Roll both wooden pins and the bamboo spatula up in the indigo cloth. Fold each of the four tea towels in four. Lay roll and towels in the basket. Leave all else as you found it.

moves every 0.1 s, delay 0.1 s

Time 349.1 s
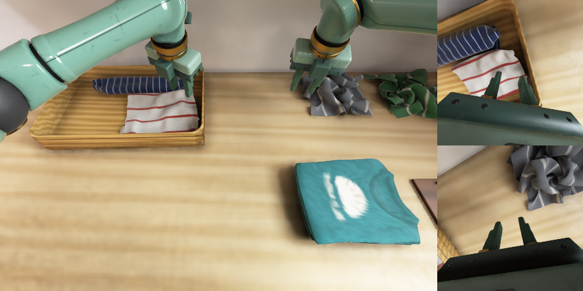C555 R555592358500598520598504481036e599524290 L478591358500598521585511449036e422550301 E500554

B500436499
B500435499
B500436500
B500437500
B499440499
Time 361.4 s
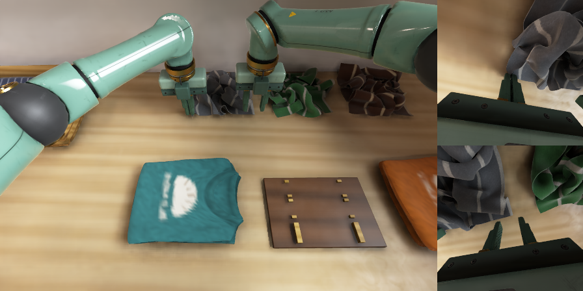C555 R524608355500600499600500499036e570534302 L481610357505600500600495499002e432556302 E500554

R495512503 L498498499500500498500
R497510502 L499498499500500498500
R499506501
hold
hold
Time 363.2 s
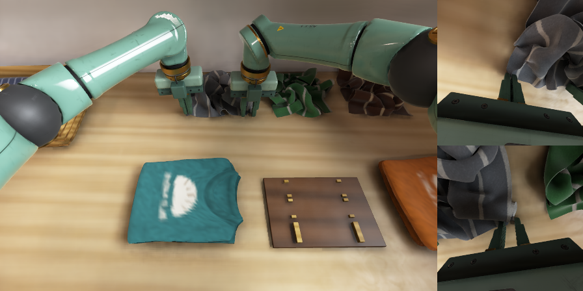C555 R522614357500600500600500499020e565539302 L480610357508600500600492499002e429557301 E500554

hold
R501502499500500499495
hold
R501503499499500500494
R501503499500500500494
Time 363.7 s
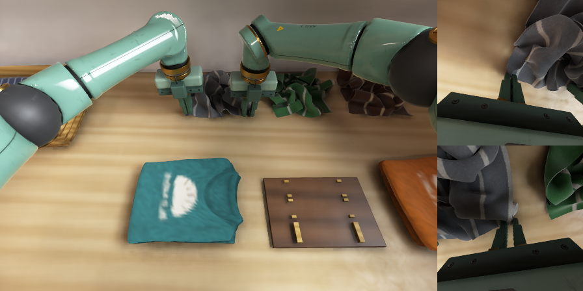C555 R522614357500600500600500499004e566538302 L480610357508600500600492499002e429557301 E500554

hold
R501502499499500500495
hold
R500503499
R500503499500500499500
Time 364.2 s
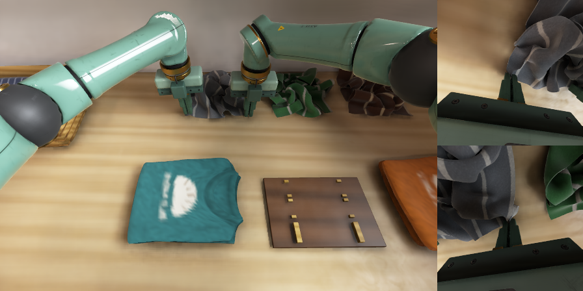C555 R522614357499600500600501499002e566539302 L480610357508600500600492499002e429557301 E500554

hold
R500502499
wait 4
R500503499
hold
hold
R502498499501501502500 L498498499501500499500
R504492498502502504500 L496497499502500499500
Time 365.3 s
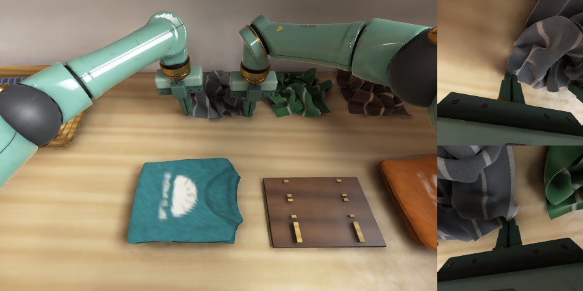C555 R522614357500600500600500499002e565539302 L480610357508600500600492499002e429557301 E500554

R505486497503503504500 L495494497503500500500
R504484495503503504500 L495491495503500500500
R504483494503503504500 L494489495503500500500
R504482494503503504500 L494488494504500499500
R505480491504503504500 L494486491505500499500
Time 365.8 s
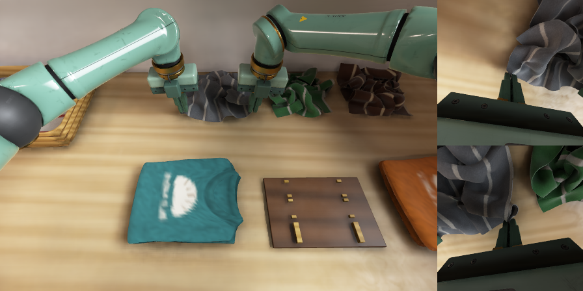C555 R524606355493600506599508494002e576534300 L477606355509599506600491499002e422556300 E500554

R506479487506503503500 L493482488506500498500
R506478483507503503500 L493478484507499498500
R505477480506503503500 L493475480508499498500
R504476478506504503500 L494474478507500498500
R503475477507504503500 L494473477507500498500
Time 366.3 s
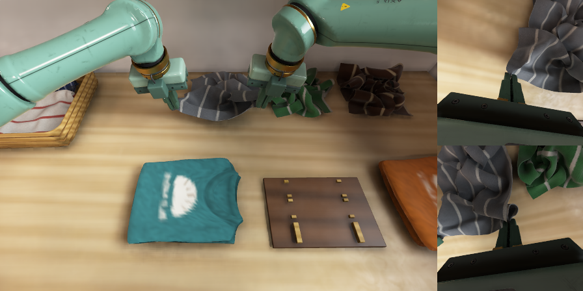C555 R527594346487597519598515489002e591527295 L473595347513597519599487498002e408553296 E500554

R502475476508502502500 L495473476508500498500
R501475475508502501500 L497474476508499499500
R501475475508502500500 L498475475508499500500
R501475475508502500500 L498474475508500500500
R500474478508502500500 L499472478508500500500
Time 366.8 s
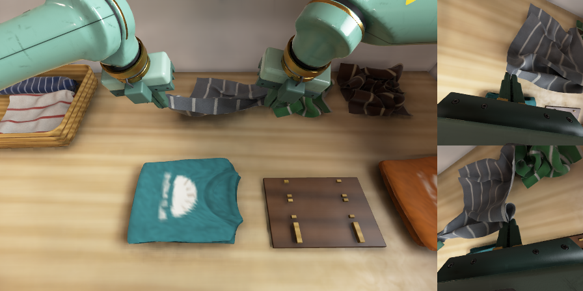C555 R528580333486593535597519487002e601519288 L471580334515593535599485496002e396547291 E500554

R500472481508502501500 L499471482508499501500
R501470485506502501500 L500469485506499501500
R501468488503501500500 L500467488504500500500
R500464490503500499500 L500464490503500500500
R499463491503500500500 L500462492503500500500
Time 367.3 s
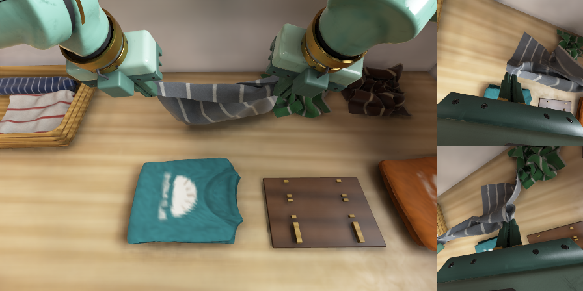C555 R528563324487588546597522487002e605510281 L470563325514588546599486495002e392535290 E500554

R500461494503500500500 L501460494503500500500e503474499
R501462497502500500500 L500462496e504477499
R500477498501500500500 L500477498501500500500
R499492499 L500492499
hold
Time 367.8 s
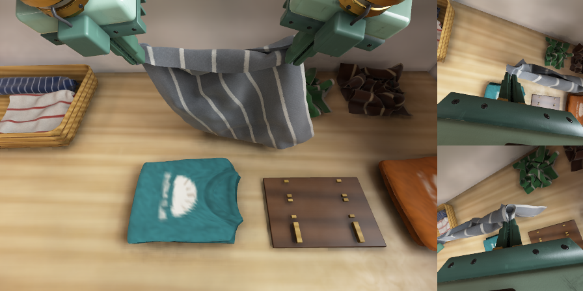C555 R528546322487586550597522488002e605501276 L470546322514586549599486495002e393522289 E500554

hold
hold
hold
hold
hold
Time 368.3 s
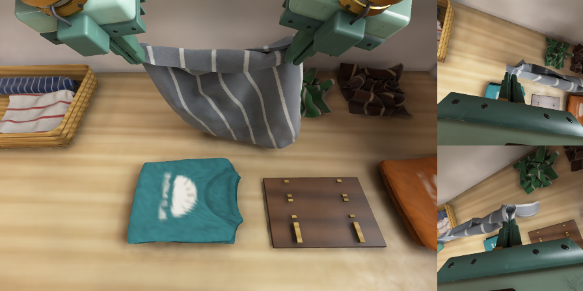C555 R528546322487586550597522488002e605501276 L470546322514586549599486495002e393522289 E500554

hold
hold
hold
hold
hold
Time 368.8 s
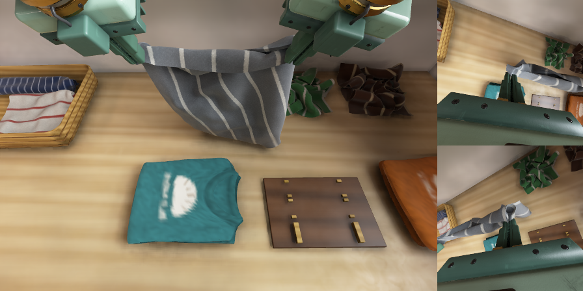C555 R528546322487586550597522488002e605501276 L470546322514586549599486495002e393522289 E500554

hold
hold
hold
hold
hold
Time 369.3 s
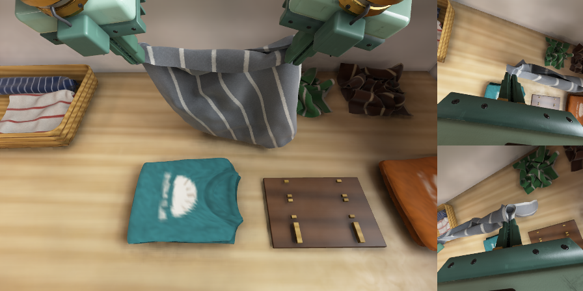C555 R528546322487586550597522488002e605501276 L470546322514586549599486495002e393522289 E500554

hold
hold
hold
hold
hold
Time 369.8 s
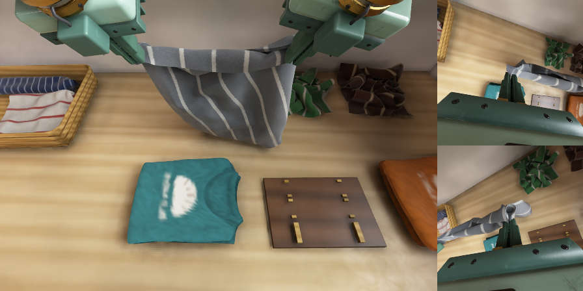C555 R528546322487586550597522488002e605501276 L470546322514586549599486495002e393522289 E500554

hold
hold
hold
hold
hold
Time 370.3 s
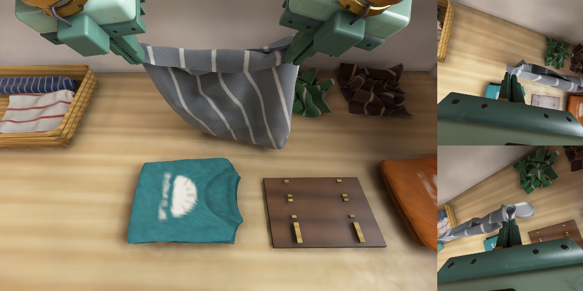C555 R528546322487586550597522488002e605501276 L470546322514586549599486495002e393522289 E500554

hold
hold
hold
hold
hold
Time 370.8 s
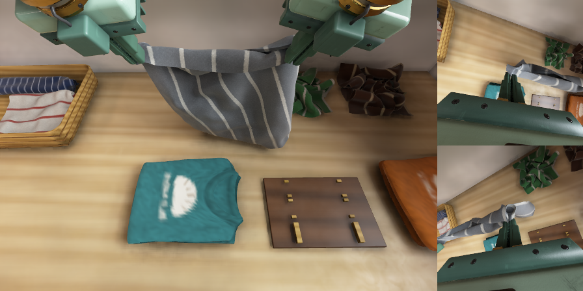C555 R528546322487586550597522488002e605501276 L470547322514586549599486495002e393522289 E500554

hold
hold
hold
hold
hold
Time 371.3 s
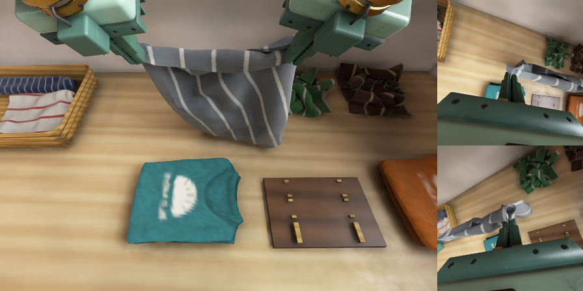C555 R528546322487586550597522488002e605501276 L470547322514586549599486495002e393522289 E500554

hold
hold
hold
hold
hold
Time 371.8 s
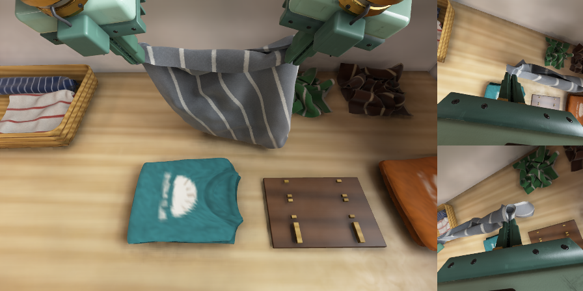C555 R528546322487586550597522488002e605501276 L470547322514586549599486495002e393522289 E500554

hold
hold
hold
hold
R495514509502501500500 L496514509501499500500
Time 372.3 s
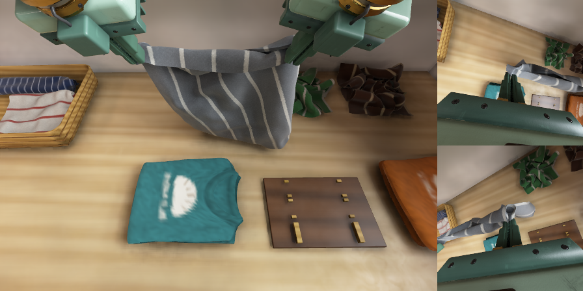C555 R528546322487586550597522488002e605501276 L470547322514586549599486495002e393522289 E500554

R489529518503501500500 L491528518503499500500
R487533522503500500500 L489533522503500500500
R488531522504500500500 L490531521503500501500
R489528522504500500500 L491529521504499501500
R489527523504500501500 L491528522
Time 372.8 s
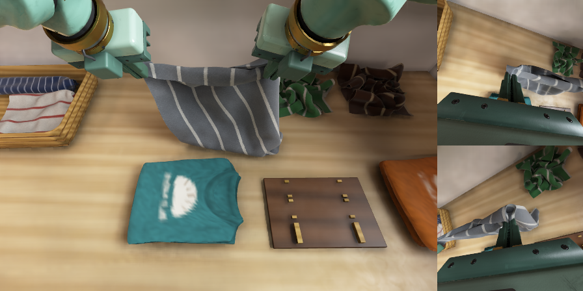C555 R522561332488584554597522488002e600507284 L466561333513584553599487495002e391535288 E500554

R488526526501500501500 L490527525500500500500
R488524528498500500500 L489525527498500500500
R489523529496500500500 L490524529497500500500
R489522529496499500500 L491522528496501500500
R491522525496499500500 L493522524496501500500
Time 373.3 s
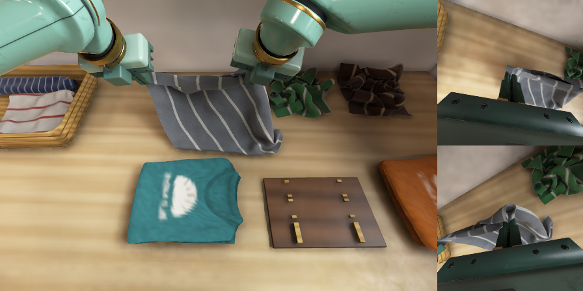C555 R516576347488585551597521487002e591515293 L461576348513585551599487496002e391547287 E500554

R494522518496499501500 L495522518496500500500
R497522511493499500500 L498524510493500500500
R499523505491498499500 L501525504490501499500
R500523501490497500500 L502523501490501499500
R501522498490497500500 L503520498490501500500
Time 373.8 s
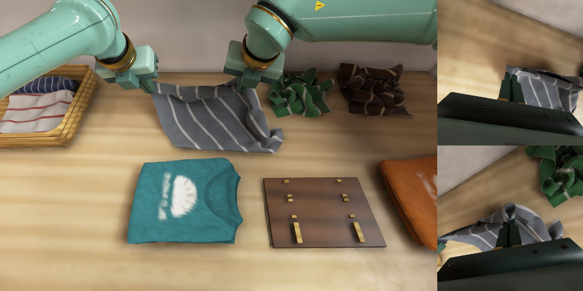C555 R514589355487591538597519487002e584524297 L460589355514592538599486497002e395552289 E500554

R502519493491497498500 L505515494491501501500
R504518486492497496500 L507510490493500501500
R506517479493497496500 L508506484494500501500
R508516473493497496500 L510504480494500502500
R508514472492498496500 L511504479494500502500
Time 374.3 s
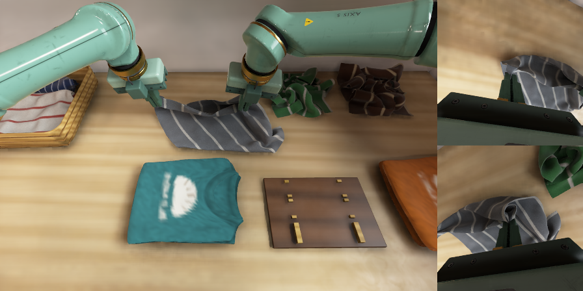C555 R516600347490597523599512490002e582529299 L463596350512596524599488498002e399554292 E500554

R507513473492498496500 L510504479494500501500
R506513476493497497500 L508503482495500501500
R505511479493497498500 L507503485497501500500e502504500
R505510480493498498500 L506503486497501500500
R505510481494498497500 L505503486497500500500
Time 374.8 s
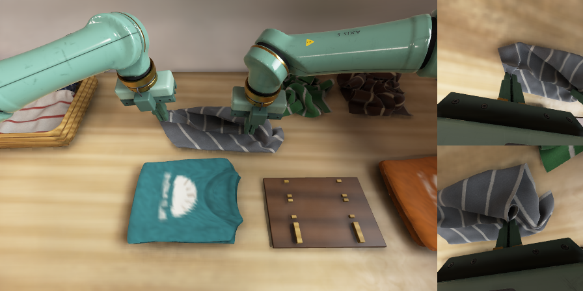C555 R519607334495599509600506494002e584530298 L468599340510598515599490498002e400553293 E500554

R504509482494498497500 L506502487497500500500
R503508482494498498500 L505502487497500500500
R504507483494497498500 L505501488497500500500
R504506485494498497500 L504501489497500500500
R502503491496499498500 L502500493
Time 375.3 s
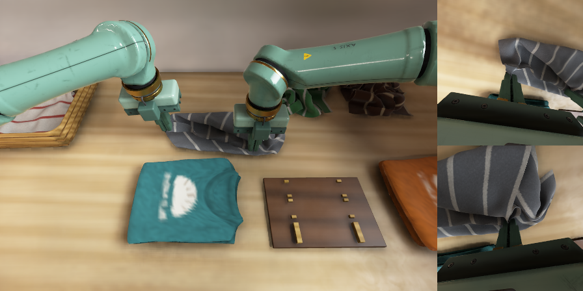C555 R522612325499600497600501498002e585532298 L470600333510599510599490499002e401554293 E500554

hold
hold
hold
R500493498502500500500 L502499499
R501488496503499500500 L504498497
R502488495503499500500 L504498496
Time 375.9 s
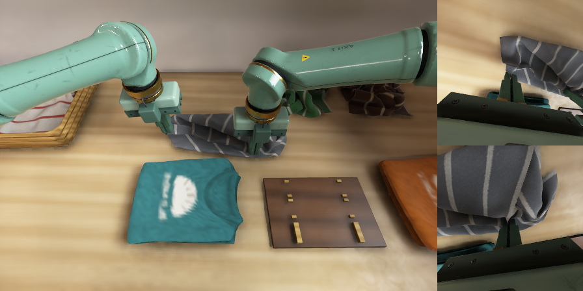C555 R522612323500600496600500498002e584532298 L471600332510599508599490499002e401553293 E500554

R502492493503500500500 L504499496
R502497489 L503500497
R503501486 L503501496
R502503486 L503501496
R502504488 L502500496
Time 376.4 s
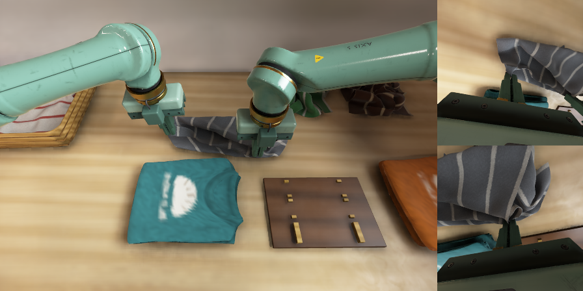C555 R523609318500600500600500499002e588529297 L473600330510599509599490499002e402553293 E500554

R501508493
R500511497
R500507499
hold
hold
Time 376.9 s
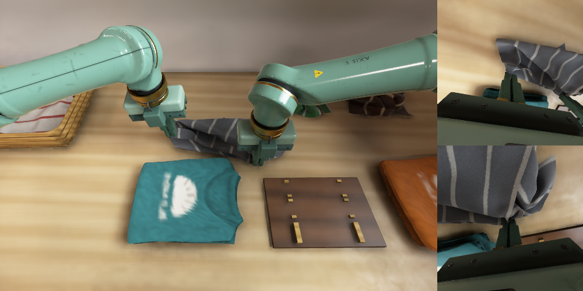C555 R523613315500600500600500499002e588531296 L473600329510599509599490499002e402553293 E500554

hold
R500500500 L500500500
R500501500
hold
R500500499
R500500499
R500501499500500500514
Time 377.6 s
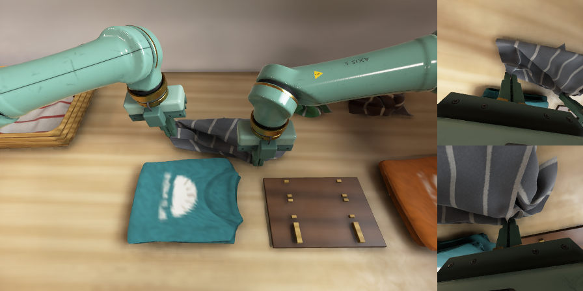C555 R523613315500600500600500499002e588531297 L473600329510599509599490499002e402553293 E500554

hold
hold
R500499500
R500499500500500500512
R500500499
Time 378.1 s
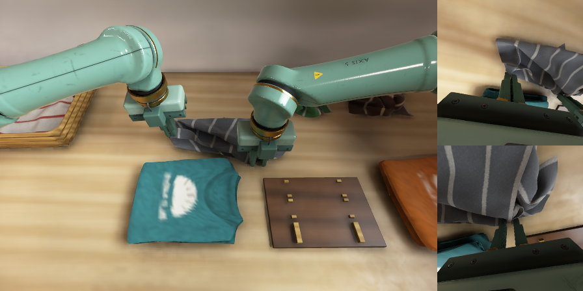C555 R523613315500600500600500499016e588531297 L473600329510599509599490499002e402553293 E500554

R500500497
R500500495
R501501494
R501501493
R500500492500500500503
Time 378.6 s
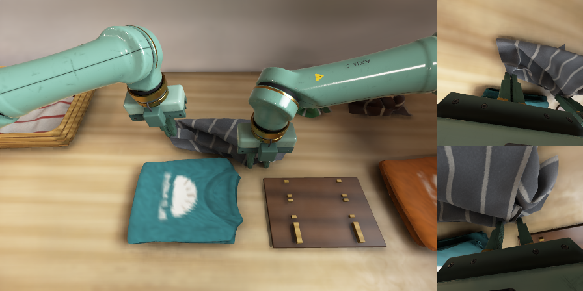C555 R523613314500600500600500499028e589532296 L473600329510599509599490499002e402553293 E500554

R500501492
R500501492
R500501493500500500497
R500501495
hold
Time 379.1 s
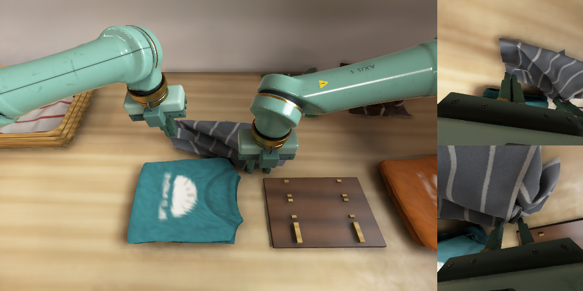C555 R523613310500600501600500499030e590532296 L473600329510599509599490499002e402553293 E500554

hold
hold
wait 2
R501500499499500497503
R501499499499499492500
R500499499499499489500
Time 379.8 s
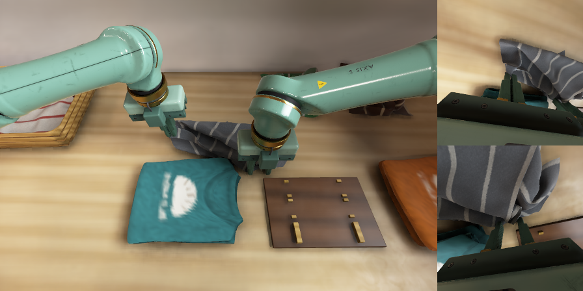C555 R523613310503600500600497499031e589531296 L473600329510599509599490499002e402553293 E500554

R499500499499500489497
R499501499500500492490
R497501500500500496500
R496502500500500498495
R494502500
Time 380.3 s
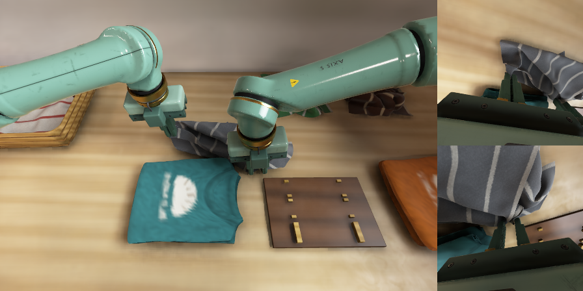C555 R522613310516599500599484499015e579528299 L473600329510599509599490499002e402553294 E500554

R495501498
R497501496
R498501494
R499501491
R500501487
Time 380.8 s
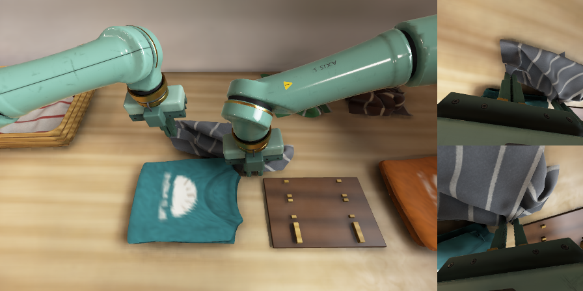C555 R520613308516599500599484499015e577528300 L473600329510599509599490499002e402553293 E500554

R500500485
R500500485499500500500
R501500486
R501500488
R500500490
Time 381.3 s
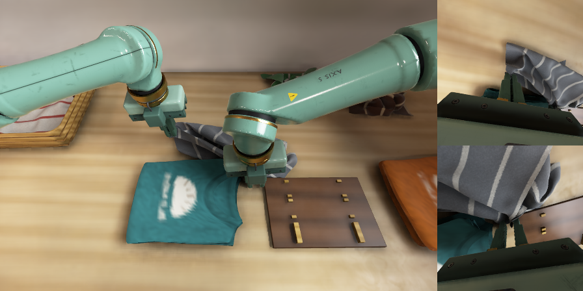C555 R520613301516599499599484499016e578528300 L473600329510599509599490499002e402553293 E500554

R500500494
R500500497
hold
hold
hold
R500501499500500502500
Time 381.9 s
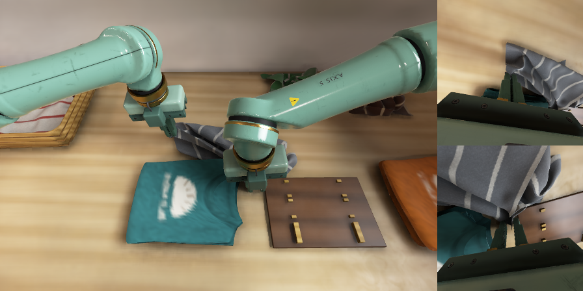C555 R520613299516599499599484499016e578528300 L473600329510599509599490499002e402553293 E500554

R500501499501500505500
R500502499501500507500
R500502500500500507500
R500501499499500505496
hold
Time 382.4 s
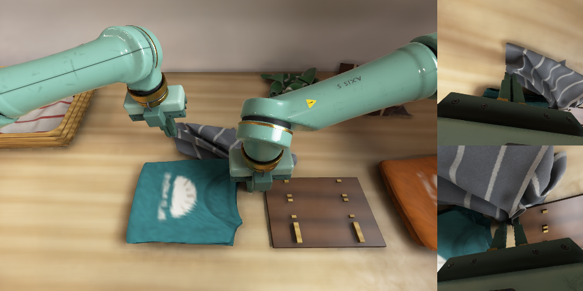C555 R520613299506600500600494499016e583530298 L473600329510599509599490499002e402553293 E500554

R499501500500500501494
R498501500500500500494
hold
R499501500500500500495
R499501500
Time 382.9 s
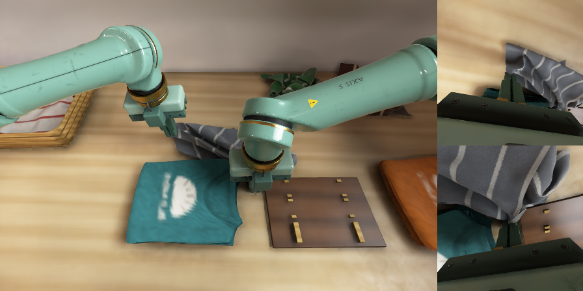C555 R520614299505600500600495499002e584531298 L473600329510599509599490499002e402553293 E500554

hold
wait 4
R500490503503500501500 L499497499502500499500
R500479506505500502500 L499493499503500498500
R501474508506500503500 L499490498503500499500
R502474510506500503500 L499489497504500499500
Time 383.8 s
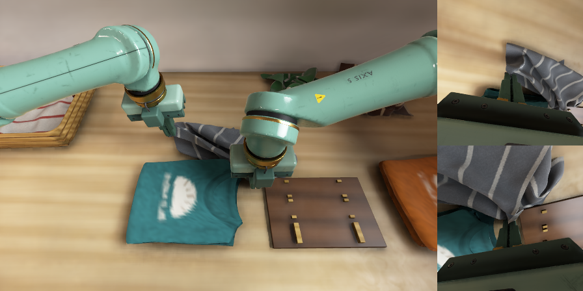C555 R520609300503600504600497499002e586528297 L473599329512599511599489499002e400553293 E500554

R503474513507501504500 L498487498506500499500
R503475517509503505500 L497484498507500499500
R504474520510503505500 L497480497507499499500
R506474522510503505500 L497478496507499499500
R506474521509504506500 L497477496507500499500
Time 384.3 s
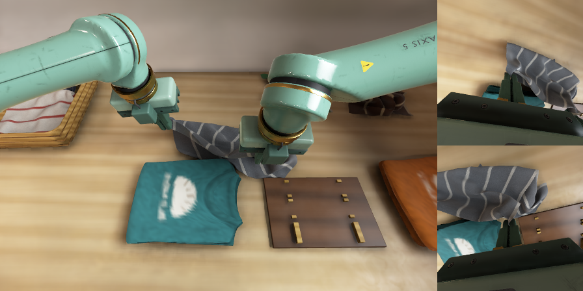C555 R521595308496598519600505496002e593520293 L472591328513597522599487498002e396550291 E500554

R505473520509504506500 L497476497508500500500
R504472518509503504500 L498476496507499500500
R503471516508503503500 L498475496507499500500
R503470514507504503500 L498475497507500500500e497489499
R503470513506504503500 L499474497506500500500e498489499
